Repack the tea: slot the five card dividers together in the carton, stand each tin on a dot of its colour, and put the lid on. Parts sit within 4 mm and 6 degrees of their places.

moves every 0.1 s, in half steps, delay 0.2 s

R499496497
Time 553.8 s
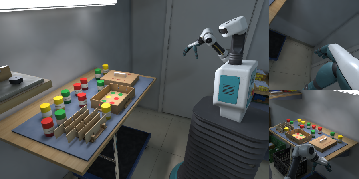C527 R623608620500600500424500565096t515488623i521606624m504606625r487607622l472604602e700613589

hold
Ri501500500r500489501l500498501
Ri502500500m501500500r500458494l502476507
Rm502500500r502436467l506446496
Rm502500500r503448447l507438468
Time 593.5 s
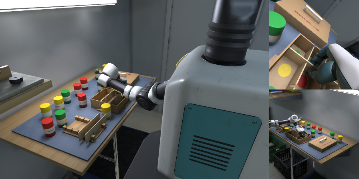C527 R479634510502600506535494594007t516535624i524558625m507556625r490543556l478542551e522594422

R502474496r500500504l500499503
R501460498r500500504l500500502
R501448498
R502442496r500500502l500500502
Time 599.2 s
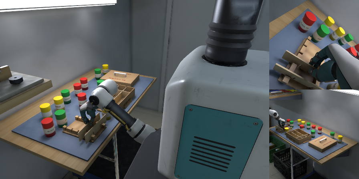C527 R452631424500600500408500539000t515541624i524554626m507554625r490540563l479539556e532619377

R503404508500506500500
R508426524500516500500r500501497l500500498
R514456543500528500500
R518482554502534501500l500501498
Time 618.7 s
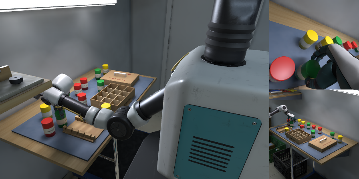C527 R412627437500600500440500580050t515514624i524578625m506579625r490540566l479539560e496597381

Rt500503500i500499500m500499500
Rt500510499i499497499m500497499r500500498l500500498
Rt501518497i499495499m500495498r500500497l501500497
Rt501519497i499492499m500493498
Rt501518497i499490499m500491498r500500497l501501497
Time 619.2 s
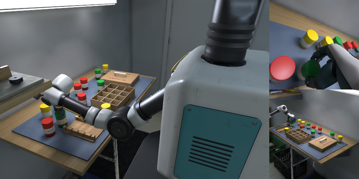C527 R412627437499600500440499580046t515515624i524575625m506575626r490540566l479539559e496597381

R501484498m500490497r500500497
R501462498i499490498l500500498
R499432497t502518497r500500497l500500498
R499406497
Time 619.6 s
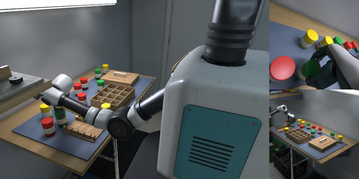C527 R412626437500600500440500580043t515517624i524575626m506575625r490540562l479540555e496597381

R511400501m500491498r500501497l500501498
R528408512
R553434524
R577466539r500501498l500501498
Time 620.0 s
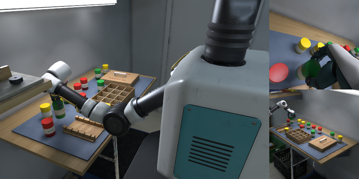C527 R412610437499600500440499580043t515517624i524575625m506575625r490540559l479540553e492593382

R594490545
R597496547
R597496547r499501499
R597496547
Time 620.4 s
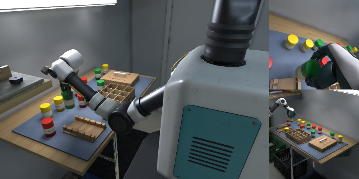C527 R426602445499600500440499580043t515517624i524575625m506575625r490542557l478541551e498597388

R595496546
R596496549
R598496550
R598496550
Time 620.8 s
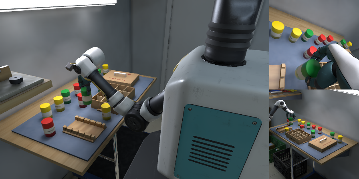C527 R446602455499600500440499580043t515517624i524575625m506575625r490542556l478542551e513604400

R595496546500502500500
R588496543
R578500537
R553516524
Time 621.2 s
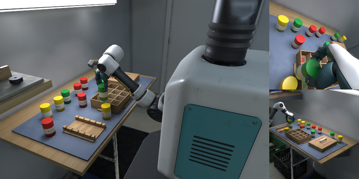C527 R466603465499600501440499580043t515517624i524575625m506575625r490542556l478542551e537604418

R529530510
R510524503
hold
hold
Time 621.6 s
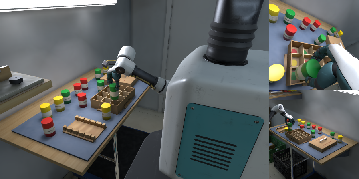C527 R478606471499600500441499580043t515517624i524575625m506575625r490542556l478542551e561595430

hold
hold
hold
hold
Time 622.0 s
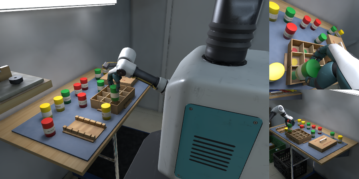C527 R478607471499600500441499581043t515517624i524575625m506575625r490542556l478542551e562595430

R497498496
hold
hold
hold
R499510497
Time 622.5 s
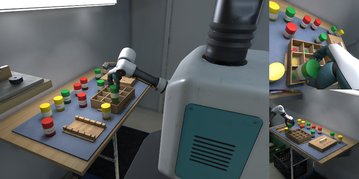C527 R478608471499600500441499581043t515517624i524575625m506575625r490542556l478542551e562595429

R499524497501500498500
R500536496
R498538495
R499548497
R499556497
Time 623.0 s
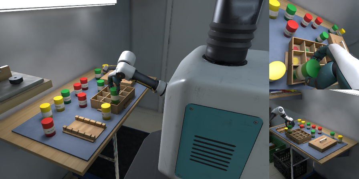C527 R478612471500600501441500581043t515517624i524575625m506575625r490542556l478542551e562598427

R499550497
R499538497
R501520498
hold
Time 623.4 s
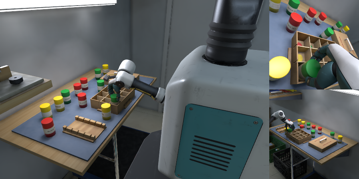C527 R478623471500600500441500581043t515517624i524575625m506575625r490542556l478542551e562603422

hold
R499498497
hold
Rt501509499i499495499m500496499
R499500497t501500500i500500501m500499500
Rt500498500i500502500m500502500
Rt500496500i500504500m500504500
R499496497t500491500i500511500m500511500r500499502l500499501
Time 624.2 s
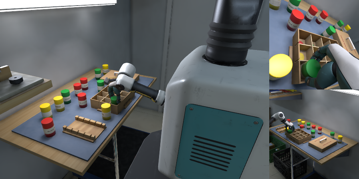C527 R478626471500600501441499581045t515516624i524575625m506575625r490542556l478542551e562604420

Rt500491500i500510500m500511500r501497503l501498505
R499480497t500495500i500506500m500507500r500499506l500499504
R499460497r500499504l501498504
R494446490t500501500r500500503l500499504
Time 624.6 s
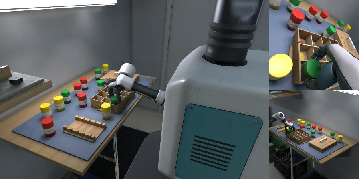C527 R478626471500600501441500581062t515508624i524585626m506585626r490541558l478540552e562604420

R486446475r500500502l501499504
R473464452r500500502l500501503
R458494432r500500502l501500502
R453516425498500499500r500500502
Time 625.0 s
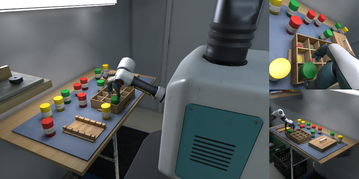C527 R477617469500600501441499581065t515507624i524586626m506587625r490540562l478539558e560603422

R458520432r500500502
R473514455r500500502
R489506478
hold
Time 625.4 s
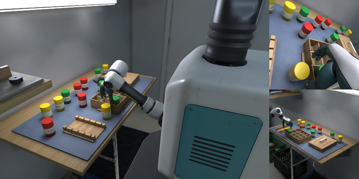C527 R468619456500600500441500581064t515507624i524586626m506587625r490540565l479539560e544613406

hold
hold
R500512496t500505500i500496500m500495500
R500526496
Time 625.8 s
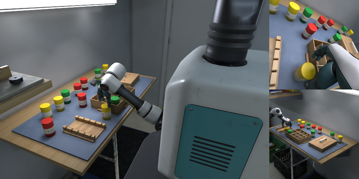C527 R467620453500600500441500581064t515507624i524586626m506587625r490540566l479539560e541614403

R502534496t500505500i500496500m500495500
R501528498t500504500i500495500m500495500
R501516498t500504500m500495500
Rt500504500i500495500m500495500
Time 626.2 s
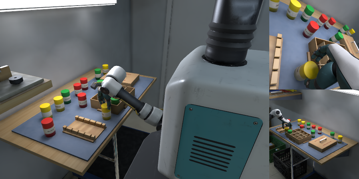C527 R467624453500600500441500581056t515512624i524583626m506582626r490540566l479539560e543615401

Rt500504500i500495500m500495500
Rt500504500i500494500m500495500
Rt500499500i500494500m500499500
Rt500506499i499497499m500497499r500500499
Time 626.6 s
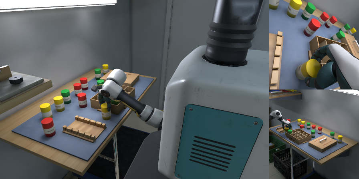C527 R467627453500600500441500581047t515515625i524577626m506577626r490540566l479539560e544616400

Rt501514498i499495499m500495498r500500497l500500498
Rt501520496i499494498m500492497l501500497
Rt501518497i499492499r500500497
R499484497t501518497i499490499m500491498r500500497l501501497
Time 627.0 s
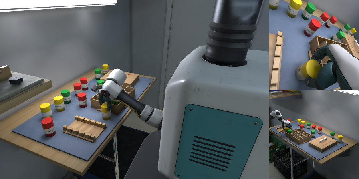C527 R467627453500600500441500581044t515515624i524575625m506575625r490540565l479539559e544616400

R501460498r500500497
R503430504502504501500i499490498r500500497l500500498
R507406513502510501500r500500497l500500498
R511392522500514500500
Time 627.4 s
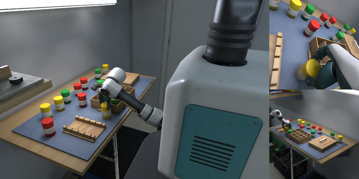C527 R467624453500600500441500581043t515517624i524575626m506575625r490540561l479539556e543615401

R516392531500516500500r500501498l500501498
R527416548500516500500
R540458572500516500500
R550488591500516500500r499501499l500501499
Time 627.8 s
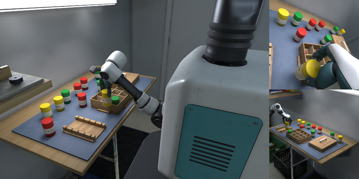C527 R469604458500600500448499585043t515517624i524574625m506574625r491540558l479540553e537609411

R556498598500516500500
R548502583500514500500
R534510560500512500500r500501499l500501499
R519512537
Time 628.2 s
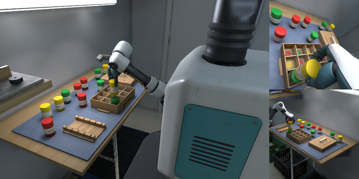C527 R479600475500600500458500591043t515517624i524574625m506574625r490541557l478541552e552596429

hold
hold
R499496497
hold
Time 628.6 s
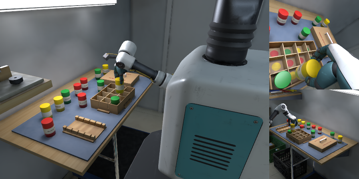C527 R484602484500600500463500593043t515517624i524574625m506574625r490542556l478542551e561589435

R501500498
R499516497
R499532497501502498500
R497542496
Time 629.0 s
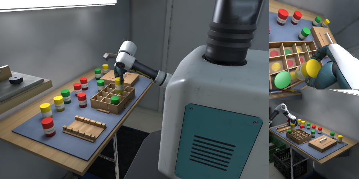C527 R484602484500600500463500593043t515517624i524574625m506574625r490542556l478542551e561589435

R497542496
R499540497
R502540496
R502548496
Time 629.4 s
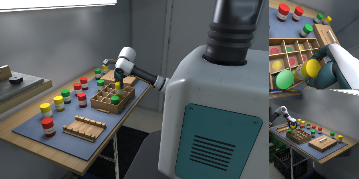C527 R483610484501600500464500593043t515517624i524574625m506574625r490542556l478542551e560594431

R499554497
R499550497
R499538497
R499520497
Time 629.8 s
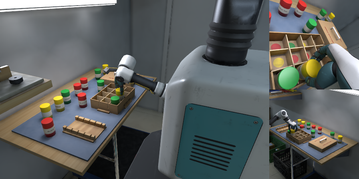C527 R484621484501600500463500593043t515517624i524574625m506574625r490542556l478542551e561598427

hold
hold
R501500498t501514498i499493499m500493498r500501499
Rt500505500i500498500m500498500r500501500
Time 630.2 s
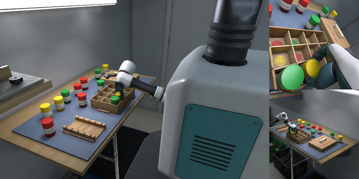C527 R483626484501600500463500593043t515517624i524574625m506574625r490542556l478542551e561601424

Rt500499500i500501500m500501500r500499500
Rt500497500i500503500m500503500r500499500
R499498497t500495500i500505500m500505500
R499490497t500490500i500512500m500512500r500499504l501498502
R499468497t500493500i500509500m500510500l500499503
R497446496500498500500t500497500m500506500r500499507l501498506
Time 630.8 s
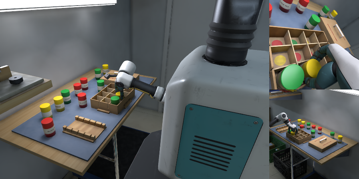C527 R484626484501600500464500593049t515513624i524578626m506577625r490542556l478542551e561601424

R481438484502490501500l500500504
R463444468500482500500r500500504l500500502
R438466446500472500500r500500502l500500502
R421488435500466500500r500500502
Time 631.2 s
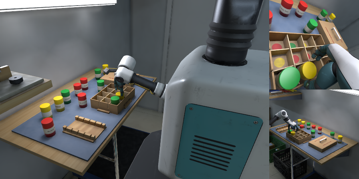C527 R482618484500600501461500592065t515507624i524586626m506587625r490540563l479540556e560598427

R412502426500462500500
R414504427500462500500l500500501
R415504428500462500500r500500501
R414504427500460500500
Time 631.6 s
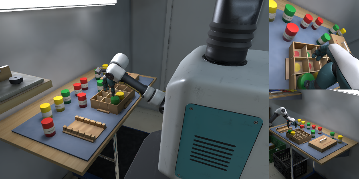C527 R468615472500600500442500581064t515507624i524586626m506587625r490540565l478540558e545605419

R414504427500460500500l501499501
R415504428499462502500
R415504428499462502500
R415502428499462502500
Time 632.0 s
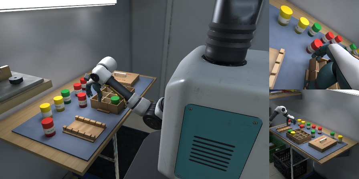C527 R450616457501600501422500562064t515507624i524586626m506587625r490540566l478540559e527608406

R415502428500462500500
R415504428500462500500
R416504426499460502500
R418504427499462502500
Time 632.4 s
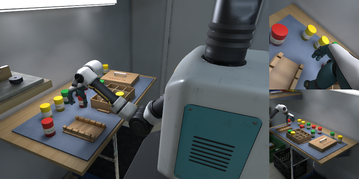C527 R432618443501600500408500539064t515507624i524586626m506587625r490540566l479539560e513606396

R415502428499462502500
R419502430499462502500
R430500440501468503500
R448500453501476503500
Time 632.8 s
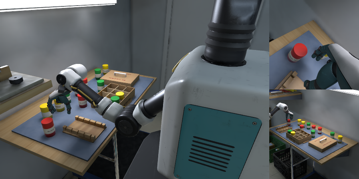C527 R415619429500600500401501513064t515507624i524586626m506587625r490540566l479539560e501599388

R470498471499486502500
hold
hold
R504498497
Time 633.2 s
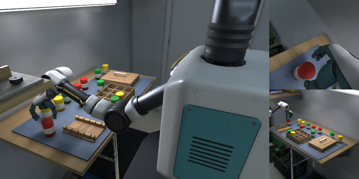C527 R403620420500600500400500494064t515507624i524587626m506587625r490540566l479539560e493593385

hold
hold
hold
R502496496
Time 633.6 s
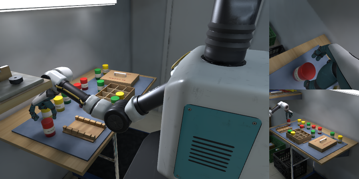C527 R403620420499600499400499494064t515507624i524587626m506587625r490540566l479539560e493593385

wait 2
R502512496t500505500i500496500m500495500
R503526499503500499500
R503532499i500496500m500495500
R501526498t500504500i500495500m500495500
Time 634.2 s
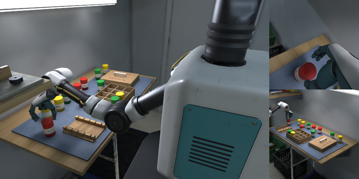C527 R403622419500600499400500494060t515509624i524585626m506584626r490540566l479539560e493593385

R502516496t500504500i500495500m500495500
Rt500504500i500495500m500495500
Rt500504500i500495500m500495500
Rt500504500i500494500m500495500
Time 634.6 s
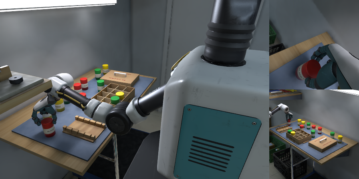C527 R403627420500600500400500494049t515514624i524579626m506578626r490540566l479539560e494594385

Rt500499500i500494500m500499500
Rt500504499i500498499m500498499
Rt501512498i499497499m500495498r500500497l500501498
Rt501519497i499494499m500492498l500500497
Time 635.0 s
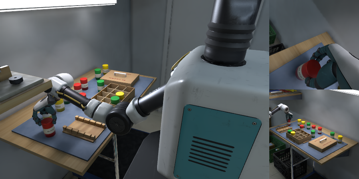C527 R403627420500600500400500494046t515514625i524574626m506575626r490540566l479539560e494595384

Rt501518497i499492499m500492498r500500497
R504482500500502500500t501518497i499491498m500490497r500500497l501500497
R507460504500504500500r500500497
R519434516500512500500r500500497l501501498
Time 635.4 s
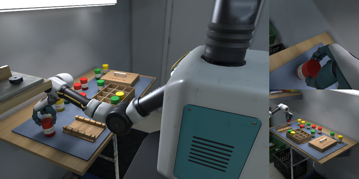C527 R403627420500600500400500494043t515517624i524575625m506575625r490540563l479539557e494595384

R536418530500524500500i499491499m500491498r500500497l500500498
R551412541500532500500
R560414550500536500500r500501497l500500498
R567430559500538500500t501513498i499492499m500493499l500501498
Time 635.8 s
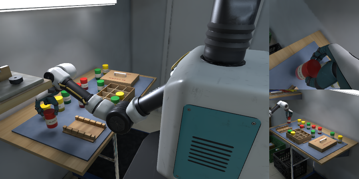C527 R408614424500600500400500506042t515517624i524574625m506574625r491540560l479540554e495595386

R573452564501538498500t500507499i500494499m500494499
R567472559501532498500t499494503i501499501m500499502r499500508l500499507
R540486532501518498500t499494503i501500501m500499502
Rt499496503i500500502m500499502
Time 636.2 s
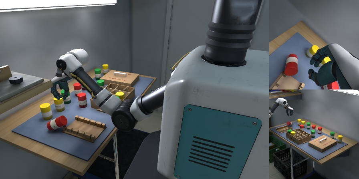C527 R422602437500600500405499532010t516537621i523562624m506562623r491541558l479540552e499597392

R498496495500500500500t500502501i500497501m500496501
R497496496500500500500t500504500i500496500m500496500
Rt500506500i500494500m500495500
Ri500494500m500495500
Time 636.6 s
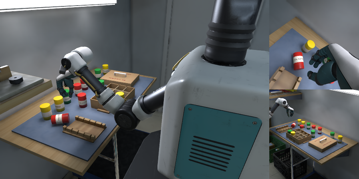C527 R425601439500600500407500537014t515532625i524561626m506561625r490541566l479539559e501598394

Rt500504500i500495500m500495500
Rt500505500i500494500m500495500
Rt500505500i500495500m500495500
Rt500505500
